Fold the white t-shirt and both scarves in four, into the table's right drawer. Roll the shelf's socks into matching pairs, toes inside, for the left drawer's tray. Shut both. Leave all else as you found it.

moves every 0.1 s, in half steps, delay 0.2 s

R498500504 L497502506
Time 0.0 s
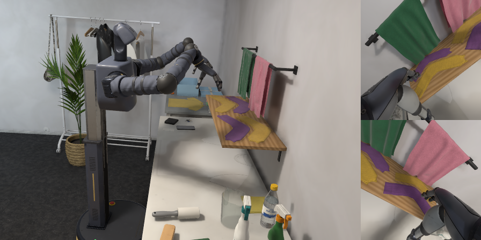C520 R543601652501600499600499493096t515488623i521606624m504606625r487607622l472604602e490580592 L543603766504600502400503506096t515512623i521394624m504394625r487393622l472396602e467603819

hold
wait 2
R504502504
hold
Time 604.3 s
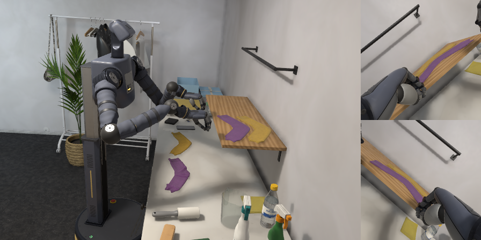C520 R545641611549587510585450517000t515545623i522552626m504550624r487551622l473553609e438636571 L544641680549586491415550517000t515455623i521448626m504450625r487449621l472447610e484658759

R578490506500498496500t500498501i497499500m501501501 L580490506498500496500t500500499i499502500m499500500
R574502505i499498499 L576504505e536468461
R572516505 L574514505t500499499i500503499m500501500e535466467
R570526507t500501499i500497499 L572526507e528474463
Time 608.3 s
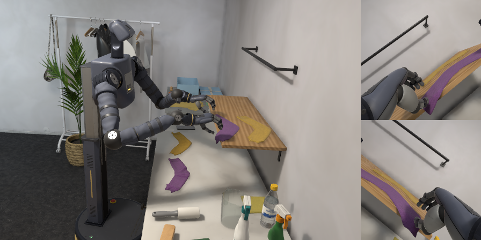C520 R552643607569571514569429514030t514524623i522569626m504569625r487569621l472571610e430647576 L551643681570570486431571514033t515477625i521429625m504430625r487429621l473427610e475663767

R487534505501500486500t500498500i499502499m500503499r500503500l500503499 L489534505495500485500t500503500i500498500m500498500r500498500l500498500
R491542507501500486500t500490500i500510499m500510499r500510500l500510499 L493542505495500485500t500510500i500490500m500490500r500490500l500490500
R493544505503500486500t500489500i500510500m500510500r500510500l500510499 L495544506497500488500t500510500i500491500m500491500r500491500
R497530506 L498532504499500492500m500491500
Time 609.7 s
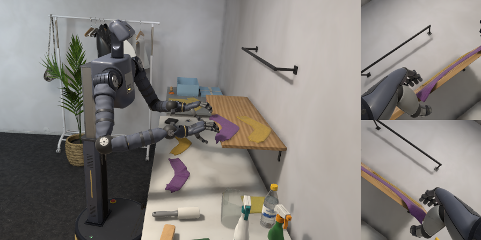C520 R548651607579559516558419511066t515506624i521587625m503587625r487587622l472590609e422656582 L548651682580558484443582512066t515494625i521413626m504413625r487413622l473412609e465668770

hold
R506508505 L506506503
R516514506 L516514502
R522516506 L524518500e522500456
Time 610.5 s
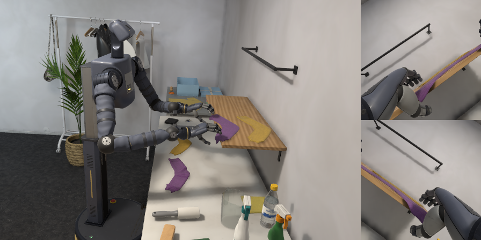C520 R553654607580558517557419512066t515506624i521587625m503587625r487587622l472590609e426655582 L552654681580558484443582512066t515494625i521413626m504413625r487413622l473412609e468667769

R525504506 L528506505
R527504507 L528506505
R523504508 L526506505
R517502508 L518504504
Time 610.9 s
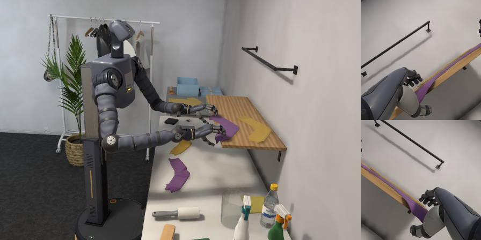C520 R558655606580558517557419512066t515506624i521587625m503587625r487587622l472590609e432654583 L558654681580558484443582512066t515494625i521413626m504413625r487413622l473412609e470666768

hold
hold
Rt500502500r500499500l500498501 Lt500498500i500501500m500502500r500501500l500499500
Ri500499500m501499500 L502504504t500494500i500503500
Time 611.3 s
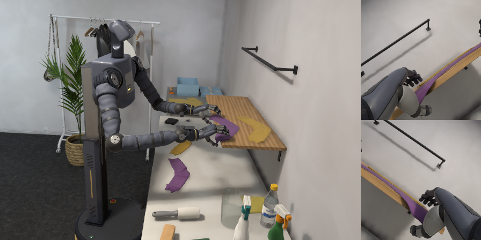C520 R562655606580558517557419512066t515506624i521587625m503587625r487587622l472590609e434653583 L561655681580558484443582512066t515494625i521413626m504413625r487413622l473412609e471666767

R501500508t500504500i500497500m501497500r500497500l500496500 L504502504t500498500i500502500m500502500r500503500l500502500
R501498508t500508500m500498500l500497500 L502500504t500495500i500502500m500502500
R499496508t500503500m500498500l500499500 L499498506t501485499i500508500m500505500r500505500l500505500
R495494506t500505500i500498500r500496500l500498500 L497494506t500500499i500500499m500501500
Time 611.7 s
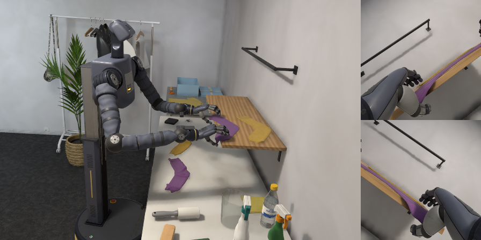C520 R562654606580558517557419512062t515509624i521585625m504585625r487586622l473586610e434653583 L561654681580558484443582512061t515490625i521415626m504414625r487415622l473413609e471665767

R495492506t501514499i500492500m500495500r500494500l500495500 L497492506t501490499i500506500m500504500r500505500l500504500
R495490508t500503500i500495500m500495500l500496500 L498492504t500503500i500502500r500502500
R495490508t500502500i500495500m500495500r500495500l500496500 L498494504t500495500i500504500m500502500r500504500l500504500
R495492508i500497500m500495500l500497500 L496494504t501485498i500508499m500505499r500505500l500505500
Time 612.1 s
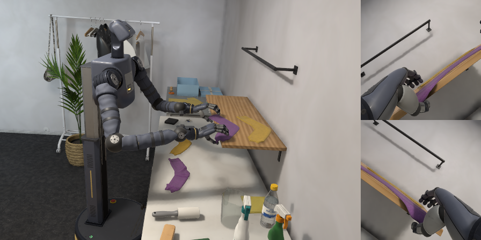C520 R561653606580558517557419512047t515519624i521580626m504582625r487581622l473582609e433653582 L560652681580558484443582512049t515483624i521420625m504418625r487420622l473418609e472665767

R495492506t500505500i500496500m500499500r500495500l500495500 L495494506t500497500i500505500m500505500l500505500e515498465
R495494506t501517497i500492499m500497499l500496500 L497496506m500505500r500504500
R497496508t500504500i500495500m500495500r500495500l500496500 L499498506t499504501i500503500m500504500r500504500l500504500
R497498508l500497500 L500500504m500505500
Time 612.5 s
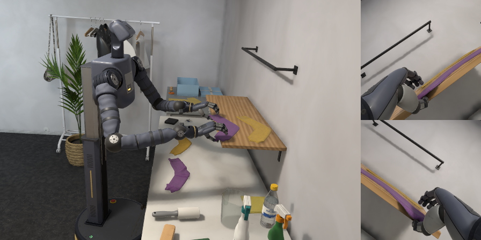C520 R560650606580558517557419512042t515520624i521575626m504578625r487576622l473578609e433652581 L559650681580558484443582512035t516474623i521427625m504423625r487424622l473423609e472664768

Rt499497501i500497500m500496500r500496500l500496500 L500500504t500496500m500501500r500505500l500504500
R497500506t500500501m500495500l500496500 L498500504t500499500i500501500m500502500r500502500
R497498508t500506499i500496499m500498499r500495500l500494500 Lt500497499i500501500r500504500l500504500
Rt500501500i500498500m500498500r500497500l500498500 L499502506t501487497i500507499m500504499r500503500
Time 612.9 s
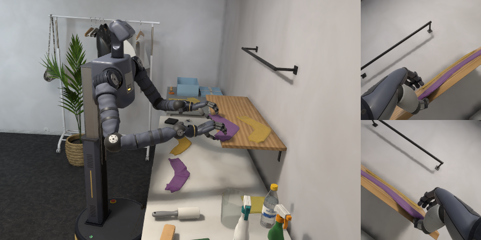C520 R559650606580558517557419512032t515524624i521570625m504573625r487571622l473573609e432652581 L559649681580558484443582512033t515476624i521429625m504427625r487429622l473427609e472664768

R499500508t500503499r500495500l500496500 L499502506t500497500i500503500m500505500r500505500l500505500
Rt501512497i500494499m500496499 L499502506t499499501i500503500
R497500506t500502500i500497500m500496500l500497500 L500502504t499502502i500502501m500504501
Rt500500501m500496500 Lt500502501i500501501m500501501r500502500l500502500
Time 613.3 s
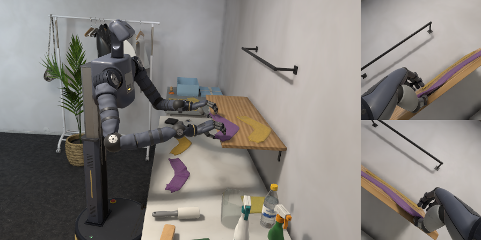C520 R559649606580558517557419512026t515528624i521567625m504570625r487566622l473569609e432652581 L558649681580558484443582512022t516469623i521433625m504431625r487434622l473432609e472664769

Rm500497501 Lt501491498i500504499m500503499r500503500l500503500
Rt500506499i500497499m500499500r500497500l500497500 Lt500498500i500502500m500503500l500502500
Rt500500501i500499500m500498500r500498500l500498500 L500504504t500495499i500503499m500502499r500504500l500504500
Rt500505499i500498500r500496500l500496500 Lt501487496i500508498m500504499
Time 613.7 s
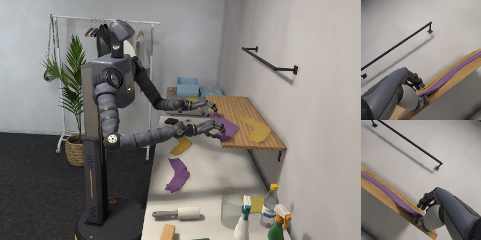C520 R559648606580558517557419512020t515530624i521564625m504565625r487564622l473567609e432652581 L558648681580558484443582512018t516468624i521436625m504434625r487437622l473435609e472664768

Rt501515495i500492498m500495499l500497500 Lt500499500i500501500m500501500
R497502508t500501500i500501500m499500500r500499500l500498500 Lt501490497i500505499m500503499r500502500
Rt501510497i500496499m500497499r500498500l500498500 Lt499507502i500496501m500499500r501500500
Rt499492503i500503502m500499501r501500500l499500500 Lt500498500i500501500m500501500r500502500l499501500
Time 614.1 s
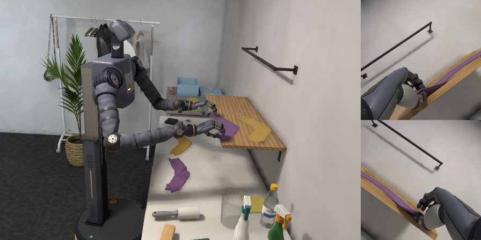C520 R559649606580558517557419512005t516540622i521559624m504562625r487560622l473562609e432652581 L558648681580558484443582512007t516461622i521441624m504437625r487440622l473438609e472664768

R499504508t500502500i500499500m500499500r500498500l500498500 L499506506t499507502i500497501m500498501r500501500
R499506508t501513495i500492498m500495499r500498500l500498500 Lt501493498i500504499m500502500l500501500
R497506506t500498501i500500501m500499500r500497500l500497500 L499506506t499503502i500500501m500501501
R497506506t501506498i500496499m500497499r500497500 L498506504t500500502i500502501m500504501r500502500l500502500
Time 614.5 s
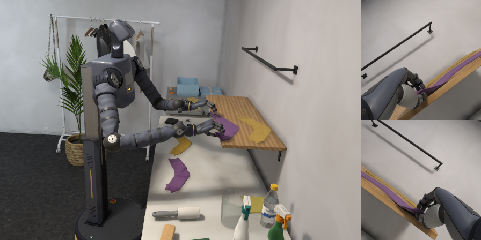C520 R558649606580558517557419512007t515539623i521560625m504561625r488559622l472561609e431652581 L558649682580558484443582512010t515463623i521440625m504437625r487442622l472439609e472665769

R497506508t502515493i499490496m500495498r500497500l500497500 L498508504t499502502i500501501m500504501
R497506508t504527486i499484493m501492497 L500508504t500499500i500501500m500501500r500503500l500503500
Lt501484494i500508497m500505498r500504500l500504500
Rr500499500 Lt499500500i500502500m500502500r500499500l501500500
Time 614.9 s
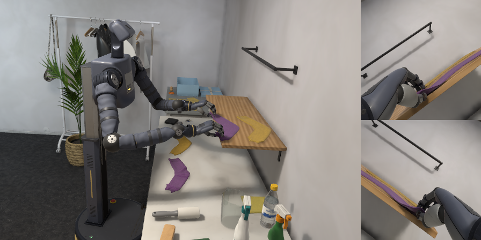C520 R558649606580558517557419512000t516545621i521557624m504556623r487556622l472558610e431652581 L557649682580558484443582512006t515463625i521442625m504441626r487443622l472441609e471665769

Ri499484493m500494497r500499500l500499500 Lt500503501m500502500r500499500l500499500
Rt504522488i499483493r500498500l500498500 L500506504
R499504508
Lt500501500
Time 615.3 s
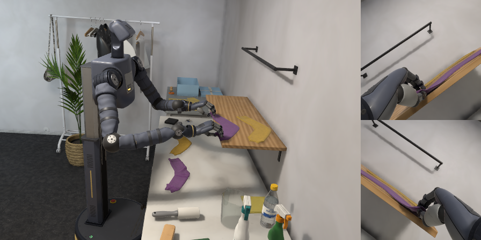C520 R558650605580558517557419512000t515548620i522557624m504556624r487554622l473556609e431652581 L557649682580558484443582512003t515461624i521444625m504443625r487444622l473442609e471665769

Rm500493497
hold
hold
Rt504521488
Ri496483493
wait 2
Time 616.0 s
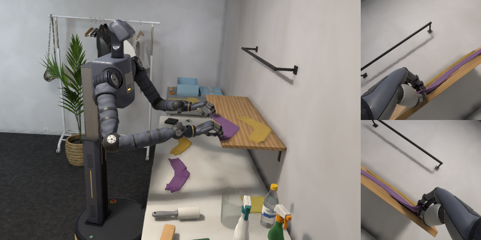C520 R558650606580558517557419512000t515549620i524557625m503555623r487553622l473555609e431652581 L557649682580558484443582512004t515463624i521444625m504444625r487444622l473442609e471665769

Rr500499500l500499500
Rm502493498
hold
Rt505521488
Rt505522488
Ri499482492
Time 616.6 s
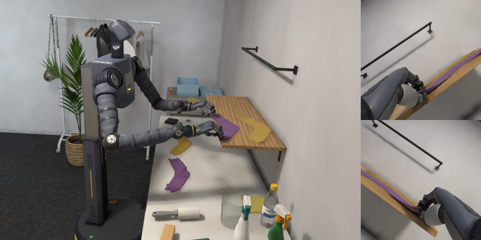C520 R558650606580558517557419512000t514549620i522557625m504556624r487552622l473554609e431652581 L557649682580558484443582512004t515463624i521444625m504444625r487444622l473442609e471665769

hold
Rm501492497
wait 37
R495486508497500506500 L496488504499500506500
R489472507497500510500 L489474505501500510500
R483468508497500512500 L485468505503500512500
R481474508497500512500 L482474504503500512500
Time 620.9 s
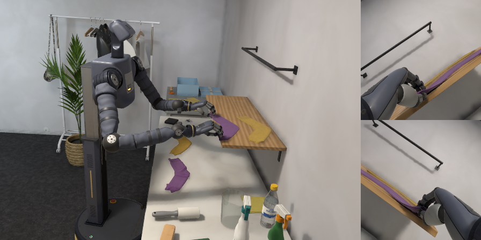C520 R557647605578560516559420512000t515549620i522557625m504556624r487552622l473554609e431651579 L556647681578560484441580512004t515463624i521444625m504444625r487444622l473442609e472664769

R479478508497500512500 L480480502501500512500
R477484508497498512500 L478486504501500510500
R471492509497498512500 L474492503503500510500e521500450
R465498509497500512500 L467498505503498512500e517502449
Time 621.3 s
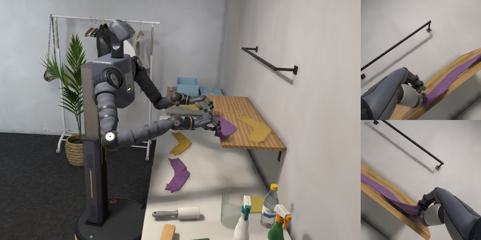C520 R552642606573567515566426513000t515549620i522557625m504556625r487552622l473554609e429646575 L552642682573567485435574513004t515463624i521444625m504444625r487444622l473442609e474663767

R457502510497500514500 L457504504503498514500e509506447
R449504509497498514500r500499500 L449506503501500514500
R449508509497498514500 L449506503501500512500
R455508508499498514500 L455508504503500512500
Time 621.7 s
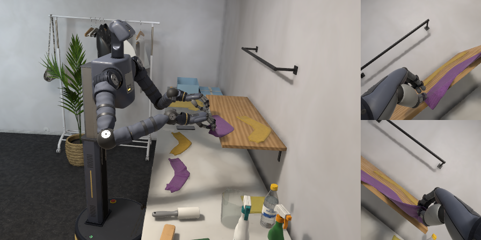C520 R544641606567573513572432515000t515549620i522557625m504556625r487552622l473554609e424642570 L543641682567573487428568515004t515463624i521444625m504444625r487444622l473442609e474664766

R471512509499498512500 L473514505503500512500
R489520509497500510500 L491520505501500510500
R501538508497500508500 L503536506501500508500
R507554509l500499500 L508554505
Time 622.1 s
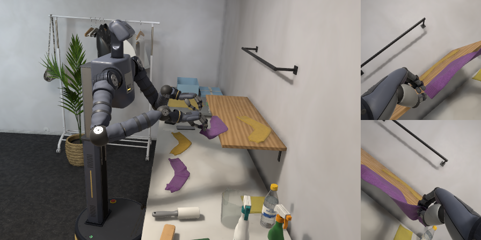C520 R535642606560579513577438516000t515549620i522557625m504556625r487551622l473554609e419638567 L534642682560579488423562516004t515463624i521444625m504444625r487444622l473442609e472666764

R507568507500500504500 L510570505500500504500e490510475
R507578507500500504500 L510578505500500504500e488512479
R507582509498500504500 L509582507500500504500e486512477
R509580509498500504500 L510580505500500504500e487514471
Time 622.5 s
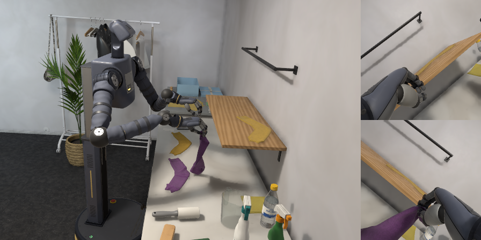C520 R536654606557581512579441516000t515549620i522557625m504556625r487551622l473553609e419643570 L536654682558581488421559516004t515463624i521444625m504444625r487444622l473442609e467667768

R509572507 L510572505e491512467
R507564507 L510564505e493512465
R507560507500498502500 L510560505e496510463
R509558507 L512558503e498510462
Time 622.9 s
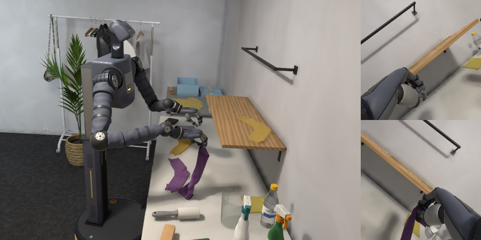C520 R538669606556582511581443516000t515549620i522557625m504556625r487551622l473553609e418649575 L537669682556582489419557517004t515463624i521444625m504444625r487444622l473442609e463669771

R511554507 L512558503
R511554509 L512556503
R509550507 L510550505
R505546507 L508546505
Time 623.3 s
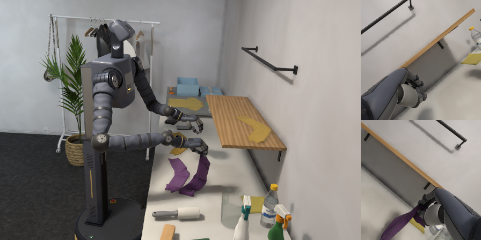C520 R540681606555582512581443517000t515549620i522557625m504556625r487551622l473553609e419652578 L540681682556582489419557517004t515463624i521444625m504444625r487444622l473442609e460670771

R501540506 L504542504
R497536508 L498538502
R491532509 L492532503e501510464
R485528509 L487530505e499510466
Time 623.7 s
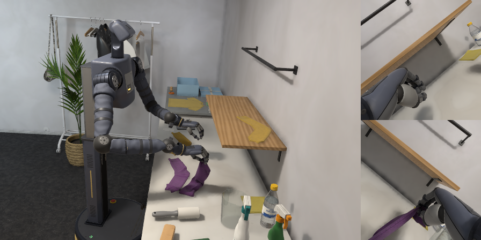C520 R541690606555582512581443517000t515549620i522557625m504556625r487551622l473553609e420655580 L541690682556582489419557517004t515463624i521444625m504444625r487444622l473442609e458671770

R479526508 L483528504e493510465
R477526508 L478528502
R475524508 L476526502
R475524508 L476526504
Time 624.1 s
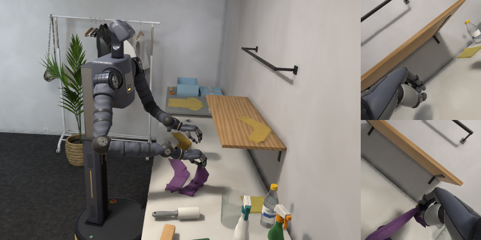C520 R538696606555583511581444517000t515549620i522557625m504556625r487551622l473553609e416656582 L538696682556582488419557516004t515463624i521444625m504444625r487444622l473442609e456672771

R475526508 L476528504
R477526508 L478530504
R475528508500500498500 L476530504
R473528507 L474530501500500498500
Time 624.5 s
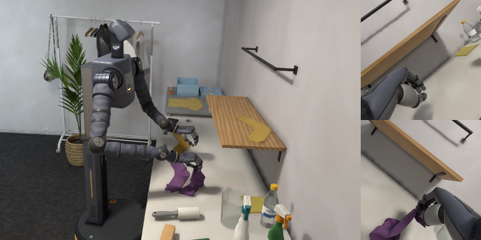C520 R533701606555583512581444517000t515549620i522557625m504556625r487551622l473553609e412658583 L532701682556582488420557516004t515463624i521444625m504444625r487444622l473442609e451673771

R471528505500500498500 L474530501
R471528505 L472530503
R471530507500500498500 L472530503498498498500e489512469
R471528507 L472530503e489510469
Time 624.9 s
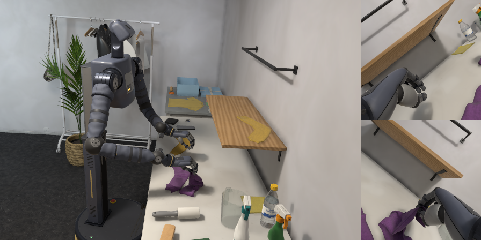C520 R527707606557582512580442516000t515549620i522557625m504556625r487551622l473553609e406659585 L527707682557582489420558517004t515463624i521444625m504444625r487444622l473442609e447674771

R471526507 L472528503500500498500
R471526505500500498500 L472528503
R469526505 L472528501500500498500
R471524505500500498500 L472526501
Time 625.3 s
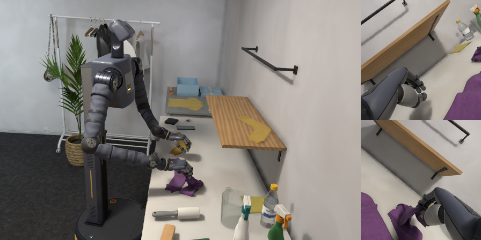C520 R521712606557581512579441516000t515549620i522557625m504556625r487551622l473553609e401660587 L520712682558581489421559516004t515463624i521444625m504444625r487444622l473442609e443674771

R473522505 L472526503498500498500
R473522505 L474524503
R475520506500500498500 L476522504
R475518506 L478520502500500498500
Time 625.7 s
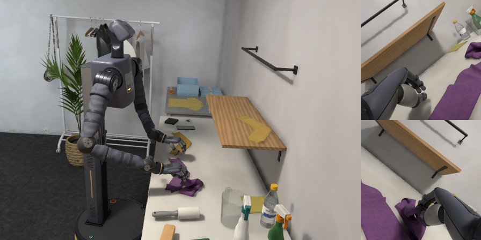C520 R515717606559580512579440516000t515549620i522557625m504556625r487551622l473553609e397660588 L514717682559580488422560516004t515463624i521444625m504444625r487444622l473442609e440675771

R477516506500500498500 L478518502
R477516506500500498500 L480518502498500498500
R479516506500500498500 L480518504498500498500
R479516506500500498500 L480516504500500498500
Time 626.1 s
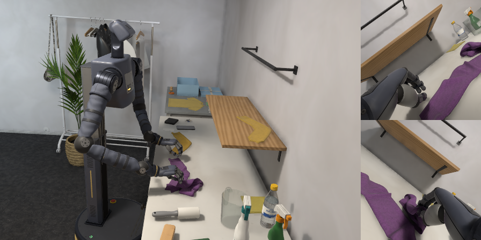C520 R510721606560579512578439516000t515549620i522557625m504556625r487551622l473553609e393660589 L509720682560579488422561516004t515463624i521444625m504444625r487444622l473442609e437675771

R480514504500498496500 L480516502500500498500
R482512504 L482516502
R482512504500500498500 L482514502498500498500
R481512506 L482512502498500496500
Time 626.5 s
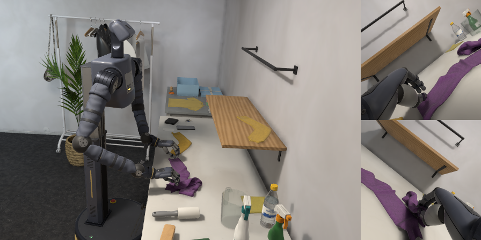C520 R505723606562578512576437516000t515549620i522557625m504556625r487551622l473553609e391660590 L505723682561578488424563516004t515463624i521444625m504444625r487444622l473442609e435676770

R482510504500500498500 L482512502
R483508504 L484510502500500498500
L490508503
R498504504
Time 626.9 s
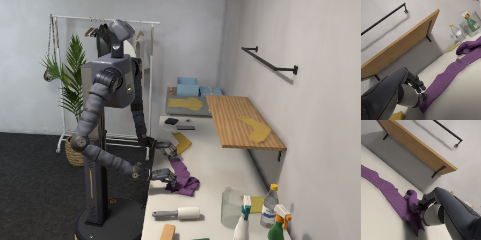C520 R501725606563577513575436516000t515549620i522557625m504556625r487551622l473553609e389660591 L501725682563577487425564515004t515463624i521444625m504444625r487444622l473442609e433676770

hold
hold
hold
hold
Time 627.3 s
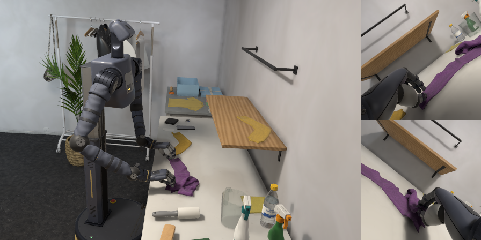C520 R501726606563577513575436516000t515549620i522557625m504556625r487551622l473553609e388660591 L500726682563576487425564515004t515463624i521444625m504444625r487444622l473442609e433676770

R500500504 L500502500
hold
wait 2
R514480503494496499500 L497494508
R528460503486492501500 L495486512500502500500t500502500i500498500m500498500r500498500l500498500
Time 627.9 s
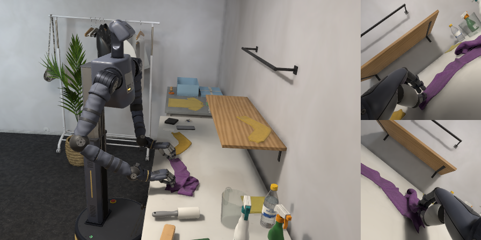C520 R501726606563577513575436516000t515549620i522557625m504556625r487551622l473553609e388660590 L500726682563576487425564515004t515463624i521444625m504444625r487444622l473442609e433676770

R536452501484490502500 L493482513
R534454503484490502500 L493484513500502500500t500503500i500496500m500497500r500496500l500496500
R532452503482488502500 L493484513
R530452505482488502500 L493484513500502500500t500503500i500496500m500497500r500496500l500496500
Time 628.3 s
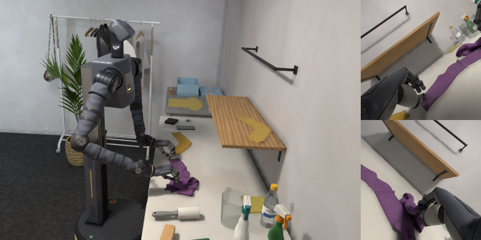C520 R507716605561579508574439528000t515549620i522557625m504556625r487551622l473553609e392656585 L499722684563576487425564516008t515465624i521442625m504442625r487442622l473439609e432675774

R530452505484490502500 L493484513t500503500e501504490
R528452505484490502500 L493486513498502500500t500504500i500497500m500496500r500496500l500497500
R524452504484488502500m500491496 L493486513l500498500
R522452506484488500500 L491488513500502500500t500504500i500497500m500496500r500497500l500497500
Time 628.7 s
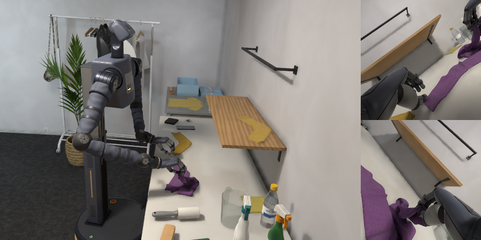C520 R513706605559581503573445541000t515549620i522557625m504556625r487551622l473553609e397651577 L497717686563576486425564517015t515468624i521438625m504438625r487437622l473435609e432673778

R518452506484490500500 L493488513r500498500
R514452505484490502500 L493490513500502500500t500504500i500496500m500497500r500497500l500496500
R507452507484490502500 L493490513t500502500
R505450507484490502500 L492490515500504500500t500503500i500497500m500497500r500497500l500497500
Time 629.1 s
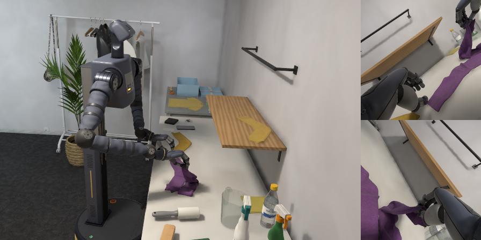C520 R517695604558581497570452553000t514550620i522556625m503556625r487551622l473553609e404642570 L495714688563576485426564518023t515472624i521435625m504434625r487434622l473432609e431672782

R503450508486490503500 L492490515498504498500
R501450508486490503500 L493492513498504498500t500503500i500498500m500497500r500497500l500498500
R499452510486490503500 L493494513498504498500
R501452512486492501500 L493492513500504496500t500502500i500497500m500498500r500498500l500497500
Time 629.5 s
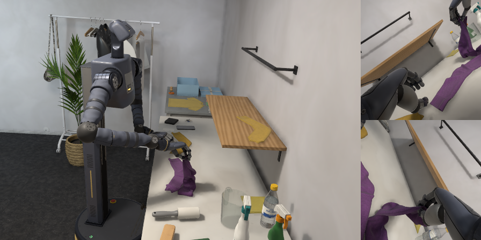C520 R518684605557582492566460563000t514550620i522556625m503556625r487551622l473553609e408630563 L494711691563576483427565520029t515475624i521432625m504431625r487431622l473429609e430670786

R501452514488492501500t505521488 L492492515500504496500i500498500
R500452516488490503500 L492494515498504498500t500502500i500498500m500498500r500498500l500497500
R501452514486490503500 L493494513498504498500
R498454516486490503500 L495494514t501503500i500498500m500497500r500497500l500498500
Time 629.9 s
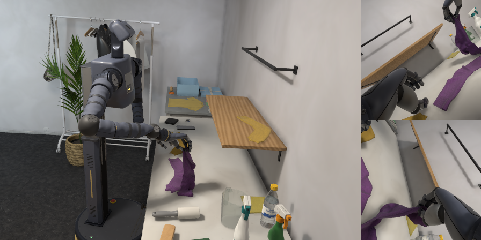C520 R518672606557581487562467571000t514550620i522556625m503556625r487551622l473553609e412620559 L492709693564574480429567522033t514477624i521429625m504429625r487429622l473426609e430668790

R498454522488490503500 L494494516498502498500m500498500
R498452522488490503500 L492494515498504498500t500503500i500497500m500498500r500498500l500498500
R498452522486490503500 L492494515498504498500t500502500
R498452524486490503500 L494496516498504496500t500503500i500497500m500498500r500498500l500498500
